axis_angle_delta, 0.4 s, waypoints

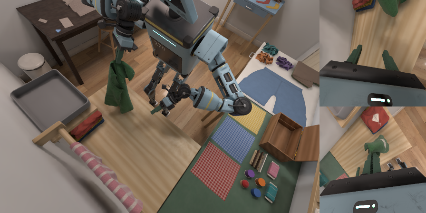R 475 -18 1203, 38 0 -92, -40 -90 -16, 3. L 435 213 942, 67 -32 -67, -71 -2 -70, 60. Base. Camera 775 399 1709, -44 -21 -87, -64 75 14

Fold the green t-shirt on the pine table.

right position: -0.1 0.0 4.1; rotation: -0.28 -0.51 0.81 5.6; gripper: 0.5
left position: 0.0 0.0 0.0
base: 0.0 0.0 0.0
